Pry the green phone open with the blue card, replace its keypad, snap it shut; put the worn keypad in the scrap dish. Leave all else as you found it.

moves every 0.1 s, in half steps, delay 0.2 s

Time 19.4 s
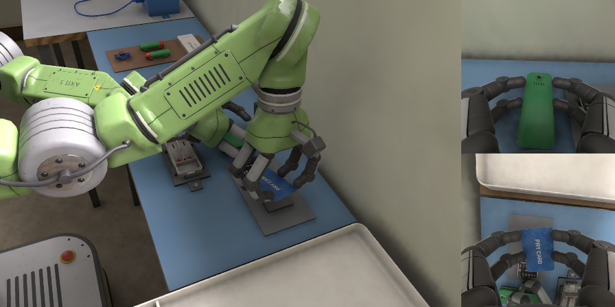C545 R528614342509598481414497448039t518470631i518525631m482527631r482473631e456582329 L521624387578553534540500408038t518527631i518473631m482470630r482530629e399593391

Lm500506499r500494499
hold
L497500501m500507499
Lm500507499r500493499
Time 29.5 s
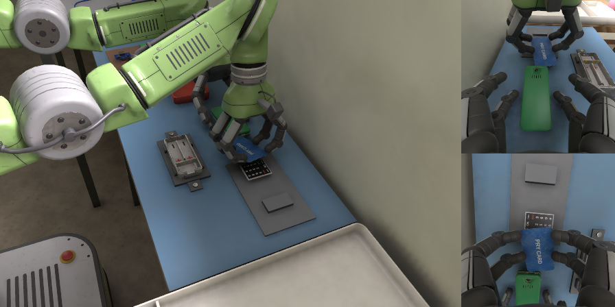C545 R522622369508598480414497450039t518470631i518525631m482528631r482474631e453578340 L509622398535553422409500459111t518563647i518436647m482446653r482543654e415587419

R531484475 L493496497i500498500m500494496r500528490
R516490487501500498500 L494488500501490498500m500499497r500512494
L496480500499476497500r500498499
L492480499499464497500r500492501
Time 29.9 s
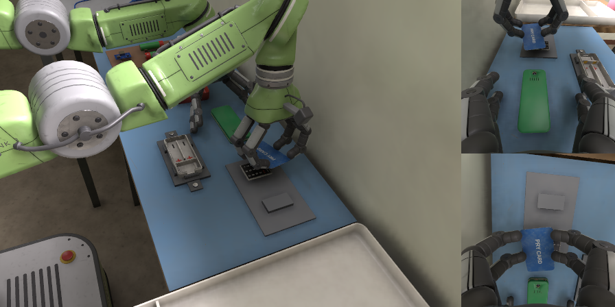C545 R529619363508598480414497450039t518470631i518525631m482528631r482474631e458575339 L509622398536553424410500457124t518570646i518430647m482431648r482578645e413588418

L489480500501456498500
L489486500499450497500
L492492499499446497500
R498498499 L492496499499444497500
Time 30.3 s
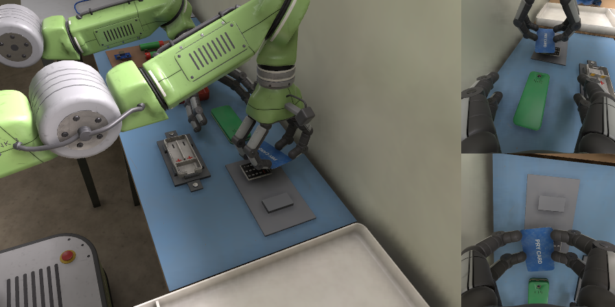C545 R529619363509598480414497450039t518470631i518525631m482528631r482474631e458575339 L508618398562552442431500427124t518570646i518430647m482430647r482570646e398593412

L492496499499444497500
L492496499499446497500
L494496500499446497500
L494498500501444498500e460508483
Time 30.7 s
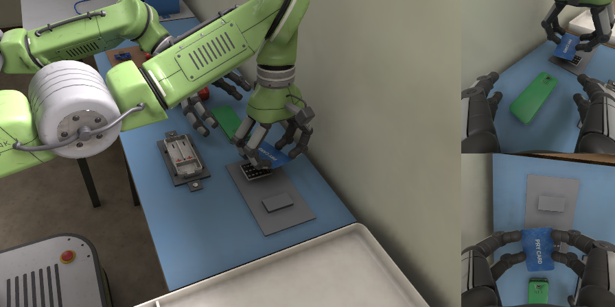C545 R529619363509598480414497450039t518470631i518525631m482528631r482474631e458575339 L507618399581551471466500406124t518570646i518430647m482430647r482570646e382596404

L494498500501444498500
L494496498501446498500
L494496498501448496500
L496498500501450496500
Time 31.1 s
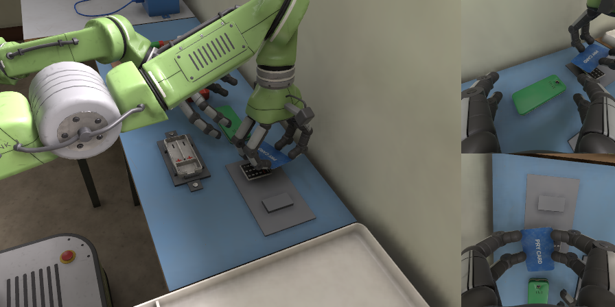C545 R529619363509598480414497450039t518470631i518525631m482528631r482474631e458576339 L506617400586550505506500400124t518570646i518430647m482430647r482570646e376597401

L497496501499456497500
L497498501498464499500
L497498501501472498500
hold
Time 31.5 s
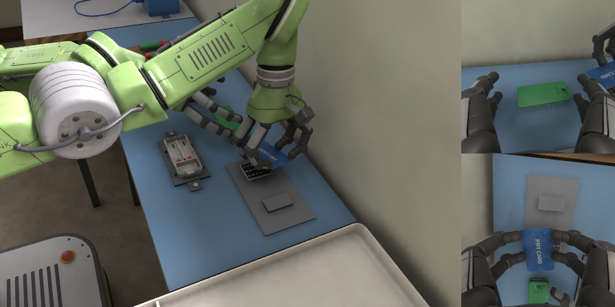C545 R529619363509598480414497450039t518470631i518525631m482528631r482474631e458576339 L506617400583549528532500405124t518570646i518430647m482430647r482570646e379597399

L496500499500496500500
hold
L497498501
L501500498500498500500
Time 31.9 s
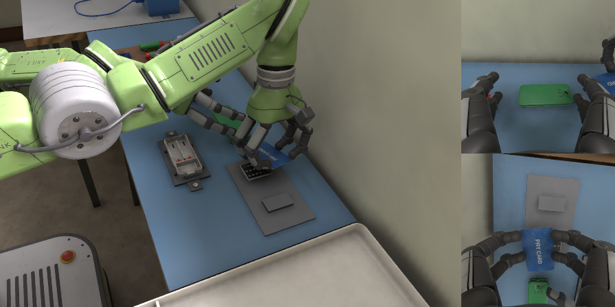C545 R529619363509598480414497450039t518470631i518525631m482528631r482474631e458576339 L505617401581548534539500408124t518570646i518430647m482430647r482570646e381597398

L511512489500494500500
L520522480500490500500
L517528483500492500500
L505526491
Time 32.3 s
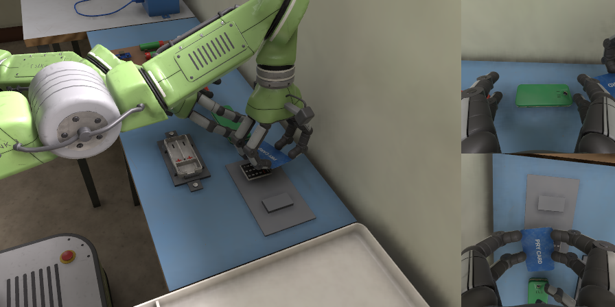C545 R529619363509598480414497450039t518470631i518525631m482528631r482474631e458576339 L509620398579548538543500410124t518570646i518430647m482430647r482570646e385598397

L499516497
hold
hold
hold
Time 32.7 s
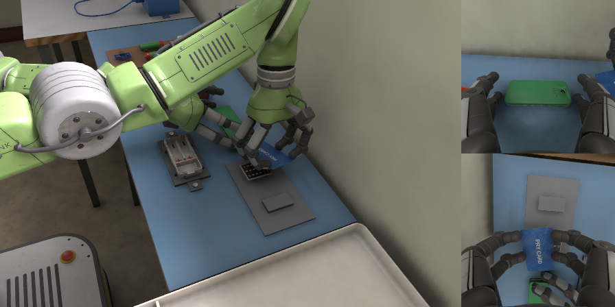C545 R529619363509598480414497450039t518470631i518525631m482528631r482474631e458576339 L509623398579549538544500410124t518570646i518430647m482430647r482570646e386599396

Lt500497500i500503500m500503500r500496500
Lt500492500i500508500m500509500r500490500
Lt500491501i500506501m500506501r500494501
Lt500487502i500520503m500520503r500480503
Lt500470502i500547499m500548499r500452499
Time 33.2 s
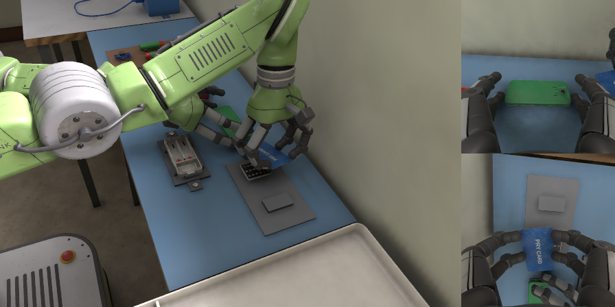C545 R529619363509598480414497450039t518470631i518525631m482528631r482474631e458576339 L509623398579549538544500410108t518561647i518437647m482437647r482563647e386599396

Lt500452495i500572484m500574484r500426484
Lt500456490i500564476m500580477r500421477
Lt500480495i500528489m500573483r500428483
Lt500542503i500439509m500503499r500497499
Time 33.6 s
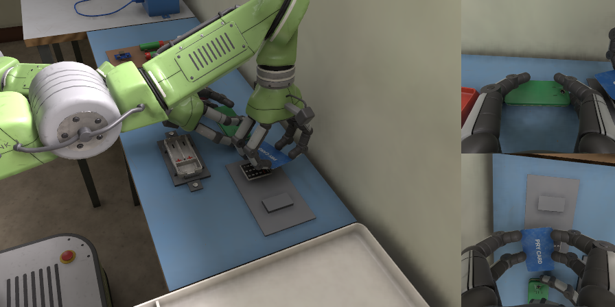C545 R529619363509598480414497450039t518470631i518525631m482528631r482474631e458576339 L509623398579549538544500410000t518516644i518503637m482439648r482561647e386599396

Lt500543503m500504498
Lm500505498r500495498
Lm500507499
Lm500508500r500492500
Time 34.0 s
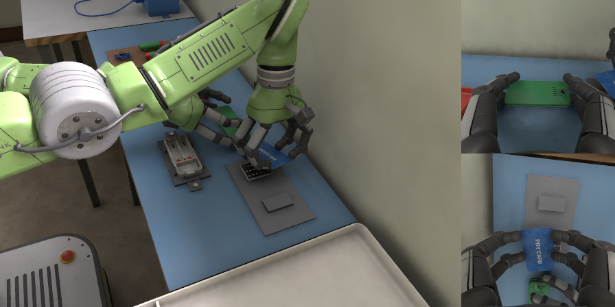C545 R529619363509598480414497450039t518470631i518525631m482528631r482474631e458576339 L509623398579549538544500410095t518557647i518446647m482437645r482563645e386599396

Lm500509501r500491502
Lm500509502r500490502
Lm500510502r500489502
Lm500511502
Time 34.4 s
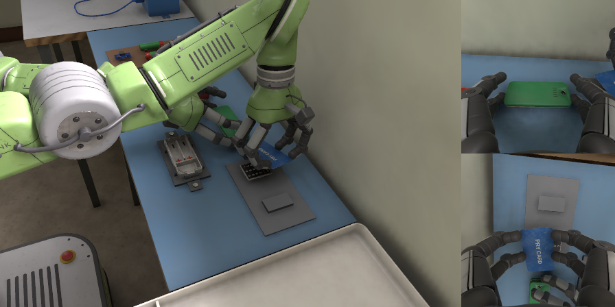C545 R529619363509598480414497450039t518470631i518525631m482528631r482474631e458576339 L509623398579549538544500410100t518558647i518442646m482438645r482562645e386599396

Lm500512502r500488502
Lm500513503r500487503
Lr500486503
Lm500514503r500485503
Lm500515502
Lm500516502r500484502
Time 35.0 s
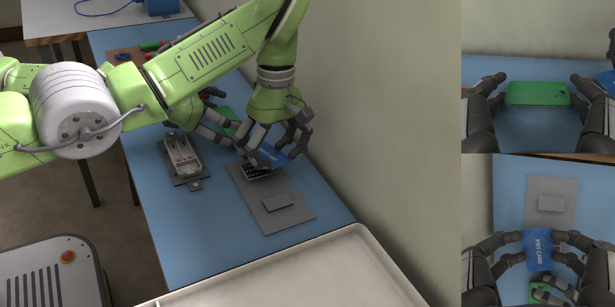C545 R529619363509598480414497450039t518470631i518525631m482528631r482474631e458576339 L509623398579549538544500410100t518558647i518442646m482438646r482562646e386599396

Lm500517502
Lm500518502r500483502
Lm500519502r500482502
L498498499500502500500r500481502
L496498500500510500500m500520502
L494500504500522500500m500521502r500480502
L493500506500536500500m500522502r500479502
L493500508500544500500m500522502
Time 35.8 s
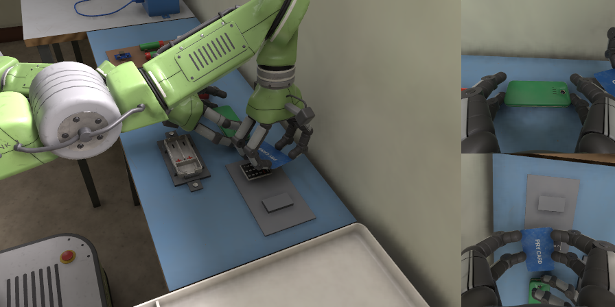C545 R529619363509598480414497450039t518470631i518525631m482528631r482474631e458576339 L509623397581549534539500408100t518558647i518442646m482438646r482562646e383599398

L492502510500550500500m500523502r500478501
L494502511500552500500m500524502r500477501
L496500511500552500500
L496500509500552500500m500525501r500476501
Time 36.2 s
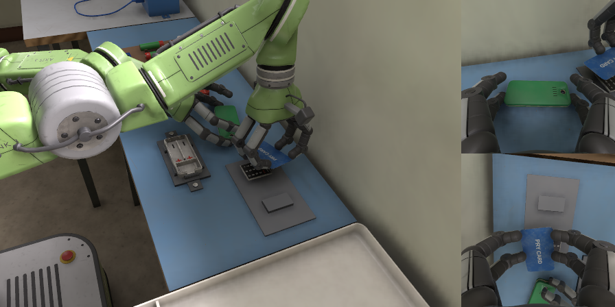C545 R529619363509598480414497450039t518470631i518525631m482528631r482474631e458576339 L508623399587549501502500400100t518558647i518442646m482438646r482562646e376598401

L499500508500554500500m500526501r500475501
L499500508500556500500
L500500506500556500500m500527501r500474501
L500500506500554500500m500528501r500473501
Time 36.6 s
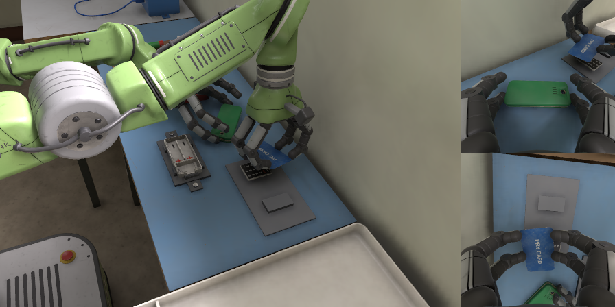C545 R529619363509598480414497450039t518470631i518525631m482528631r482474631e458576339 L507623400581549468464500407100t518558647i518442646m482439646r482562646e381598404

L500502506500554500500
R497500503 L500502504500554500500m500529501r500472501
R488500521 L500502504500552500500r500471501
R480502542 L502502505502548501500m500530501
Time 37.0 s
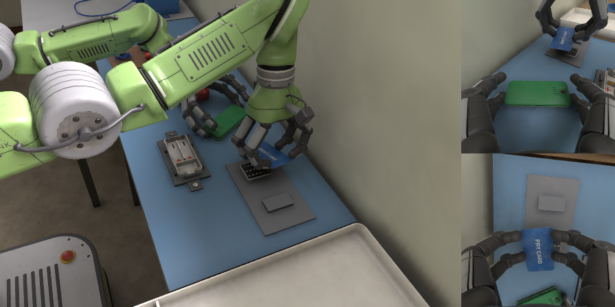C545 R529619364509598480414498450039t518470631i518525631m482528631r482474631e458576339 L507623400563548439430500428100t518558647i518442646m482439646r482562646e395596412

R472502556 L502502505502540501500m500531501r500470501
R471506560 L501502503499532502500r500469501
R475514548502500501500 L500502500499524502500m500532500
R483522534 L498502499502516501500m500533500r500468500
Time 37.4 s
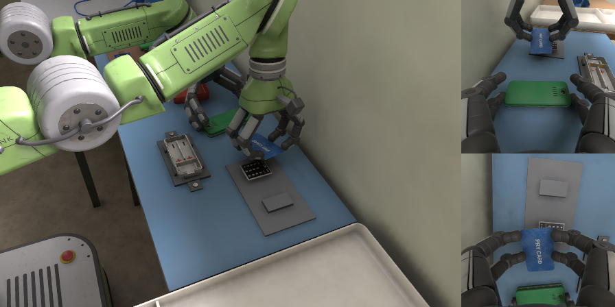C545 R525620373509598480414498450039t518470631i518525631m482528631r482474631e456575344 L508623401544548424413500450100t518558647i518442646m482439646r482562646e410590419

R488524519 L499502497502508501500r500467500
R494522511 Lm500534500
R497516503 Lr500466500
Lm500535500r500465500
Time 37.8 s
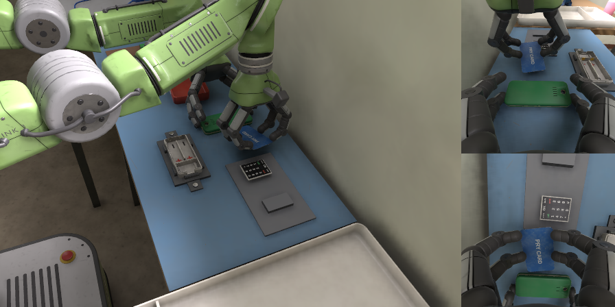C545 R522625380508598480414497450039t518470631i518525631m482528631r482474631e455577347 L508623401536548420409500459100t518558647i518442646m482439646r482561646e414588421

hold
Lm500536500r500464500
R498498499
R493500506 Lm500537499r500463499
R491500512500498500500 Lm500538499r500462499
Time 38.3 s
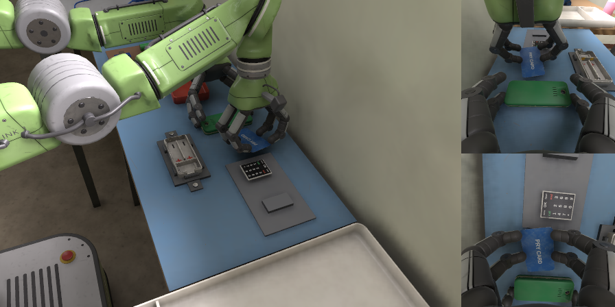C545 R522626380509598481414498450039t518470631i518525631m482528631r482474631e455577347 L508623401536548420409500459100t518558647i518442646m482439646r482561646e414588421

R493500512
R495498509 Lm500539499r500461499
R496500505 Lr500460499
R497500503 Lm500540499
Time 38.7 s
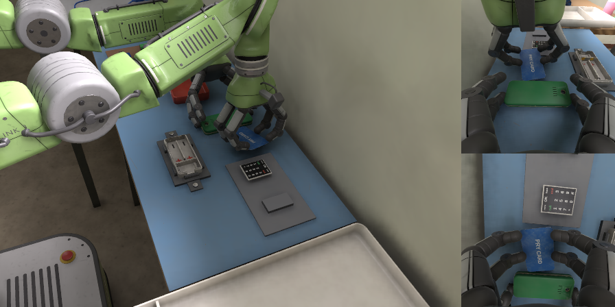C545 R521626383509598481414497449039t518470631i518525631m482528631r482474631e455577348 L508623401536548420409500459100t518558647i518442646m482439646r482561646e414588421

R497500503 Lr500459498
R497500503 Lm500541498
R497500501 Lr500458498
R497502501 Lm500542498
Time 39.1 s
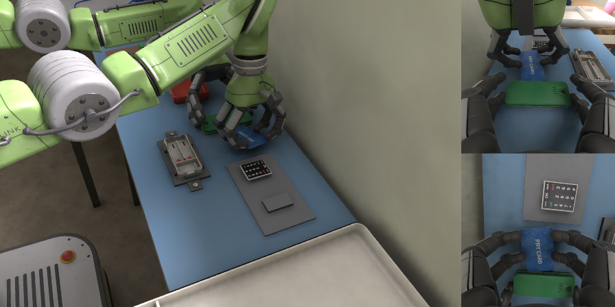C545 R521626383509598480414497449039t518470631i518525631m482528631r482474631e455577348 L508623401536548420409500459100t518558647i518442646m482439646r482561646e414588421

Lr500457498
R496500499
Lm500543498
Lr500456498
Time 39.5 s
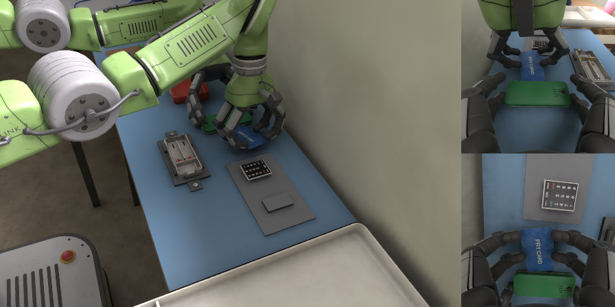C545 R521627383509598481414498449039t518470631i518525631m482528631r482474631e455577348 L507623401536548420409500459100t518558647i518442646m482439646r482561646e414588421

Lm500544498
Lr500455498
R497498501
R496494505491500495500
R495490507482500491500
R495488509478498490500
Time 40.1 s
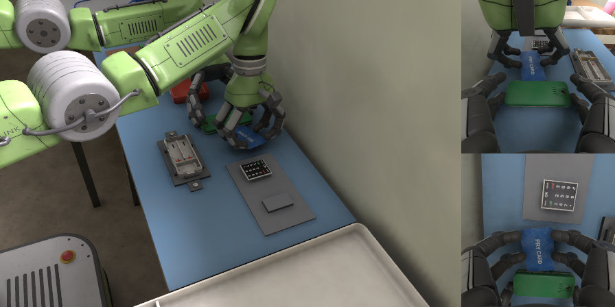C545 R520626383510597478414498449039t518470631i518525631m482528631r482474631e455577349 L508623401536548420409500459100t518558647i518442646m482439646r482561646e414588421

R495488509478498490500 Lm500545498
R495488509478500490500
R493490508480500490500
R493492506483500494500
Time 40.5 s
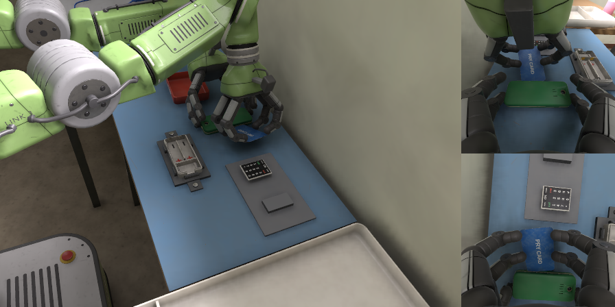C545 R520623384518590461414496450039t518470631i518525631m482528631r482474631e454575355 L507623401536549420409500459100t518558647i518442646m482439646r482561646e414588421

R496494505489500496500
R496496505493498497500
R497498503494498498500
hold
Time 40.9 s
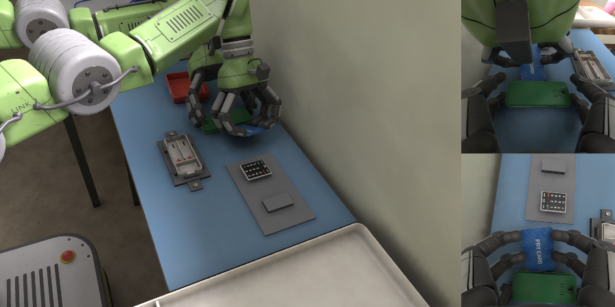C545 R520622385521586454414494450039t519470631i518525631m482528631r482474631e453574358 L507623401536549420409500459100t518558647i518442646m482439646r482561646e414588421

R496500500502500501500
R500504496511500504500
R501510492522500510500
R502512490527500513500
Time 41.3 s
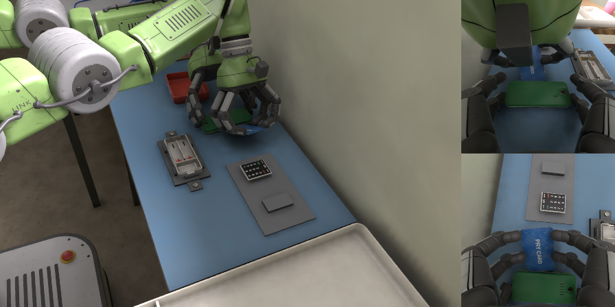C545 R520622385520588456414495450039t519470631i518525631m482528631r482474631e453574357 L507623401536548420409500459100t518558647i518442646m482439646r482561646e414588421

R501514492527500513500
R501512492525500512500e509516471 Le503498499
R502512494524500511500
R501508496514500508500
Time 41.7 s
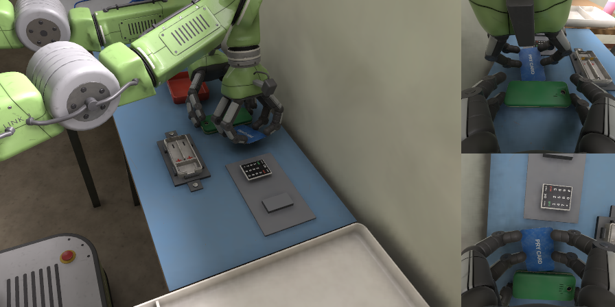C545 R520626384512596474414497449039t518470631i518525631m482528631r482474631e454577350 L507623401536548420409500459100t518558647i518442646m482439646r482561646e414587421

R499502497506498502500
hold
R498498499500500500500
hold
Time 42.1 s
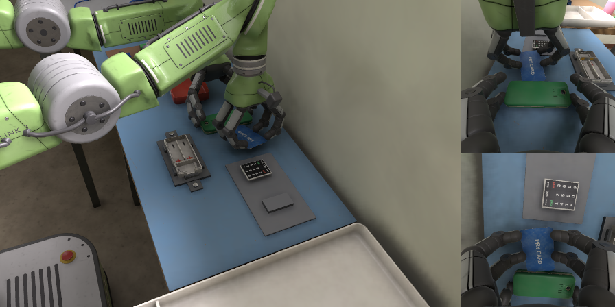C545 R520627383509598481414498448039t518470631i518525631m482528631r482474631e455578348 L507623401536548420409500459100t518558647i518442646m482439646r482561646e414587421

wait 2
R499498497
R502496494
R496494488501506498500
R466494476500544489500
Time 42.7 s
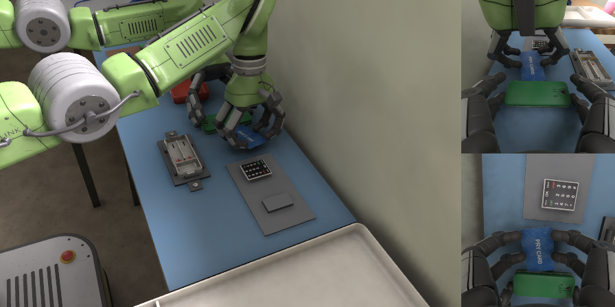C545 R521626383509598481414498449039t518470631i518525631m482528631r482474631e455578348 L508623401535548420409500459100t518558647i518442646m482439646r482561646e414587421

R436492471499576480500
R447494482497558484500
R478498496
R496502505 L501502498500500500500
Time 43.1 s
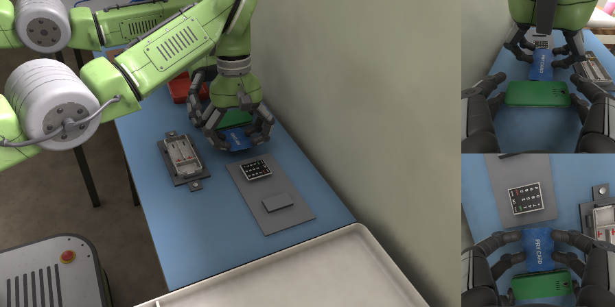C545 R512625379511597477402507483039t518470631i518525631m482528631r482474631e447578344 L507623401535548420409500459100t518558647i518442646m482439646r482561646e414587421

R499502504 L501502498
R497502503
R497502503
R497504503
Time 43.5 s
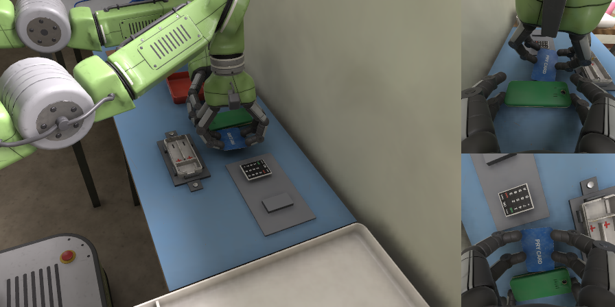C545 R511625379511597476401507484039t518470631i518525631m482527631r482473631e447578345 L507623401535548420408500460100t518558647i518442646m482439646r482561646e414587421

hold
R497504503
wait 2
R498502499500504500500
R497500497
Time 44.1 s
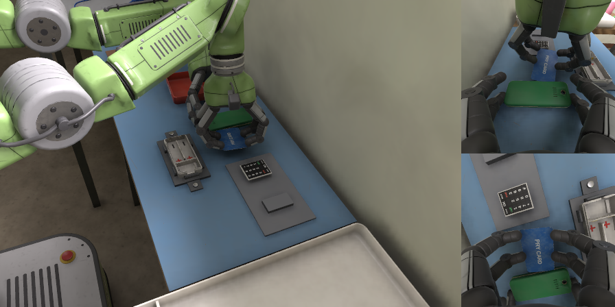C545 R511625379511597477401507484039t518470631i518525631m482527630r482473631e447578345 L507623401535548420408500460100t518558647i518442646m482439646r482561646e414587421

R498500493
R502498490
hold
R499500497
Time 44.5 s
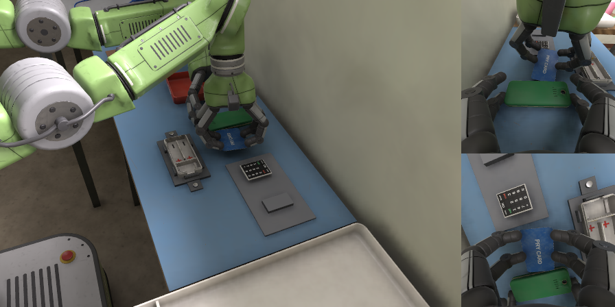C545 R511625378510597477401507486039t518470631i518525631m482527630r482473631e447578344 L507623401535548420408500460100t518558647i518442646m482439646r482561646e414587421

R497500503
R496500505
R496500505
R496500505
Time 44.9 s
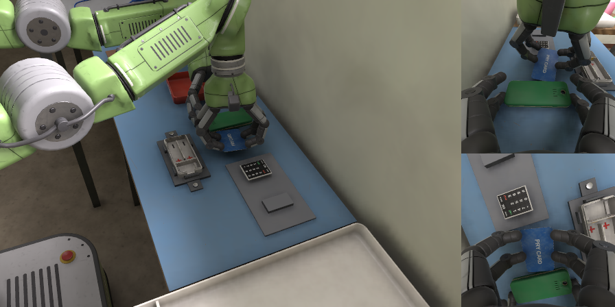C545 R511626379510597476401507486039t518470631i518525631m482527630r482473631e447578344 L507623401535548420408500460100t518558647i518442646m482439646r482561646e414587421

R496502505
hold
R496502505
R497500503
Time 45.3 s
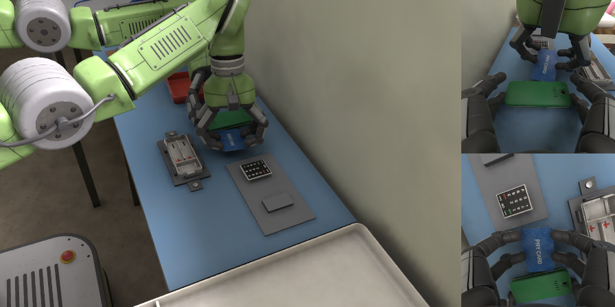C545 R511626379510597476401507486039t518470631i518525631m482527631r482473631e447578345 L507623401535548420408500460100t518558647i518442646m482439646r482561646e414587421

hold
R497500501
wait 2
R496494505489502494500
R495488509480502490500
R494486511476500489500
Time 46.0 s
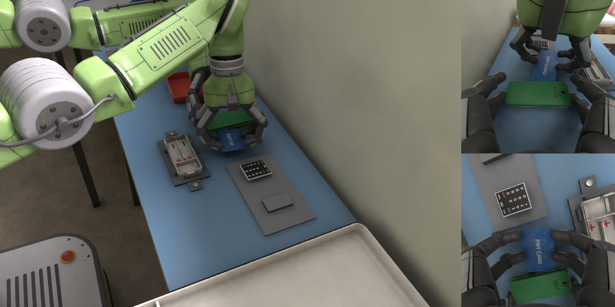C545 R511626379510596475401507486039t518470631i518525631m482527630r482473631e446578346 L507623401535548420408500460100t518558647i518442646m482439646r482561646e414587421

R493486512476500489500
R493486512476500489500
R494488511476500489500
R495492509484500492500
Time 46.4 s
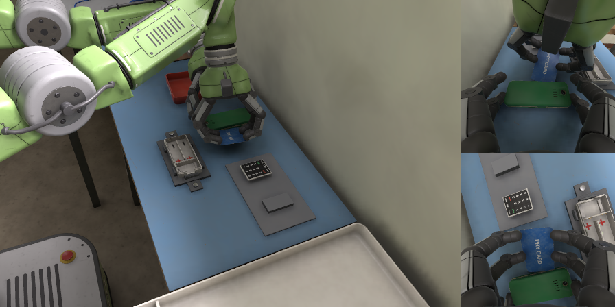C545 R510623380518589459402512485039t518470631i518525631m482527631r482473631e446575352 L507623401535549420408500460100t518558647i518442646m482439646r482561646e414587421

R495494507489500494500
hold
R496498505496500499500
hold
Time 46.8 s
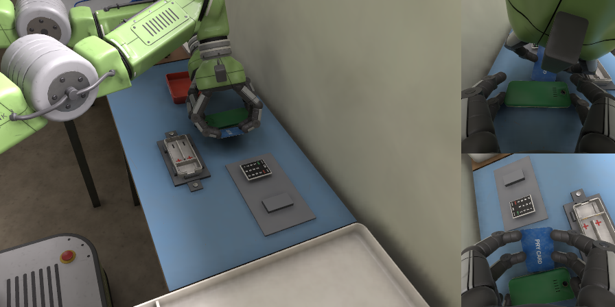C545 R510621381523583448403516483039t518470631i518525631m482527631r482473631e446574355 L507623401535548420408500460100t518558647i518442646m482439646r482561646e414587421

R497500501
R500506496513500505500
R501510492524500509500
R502514490529500513500
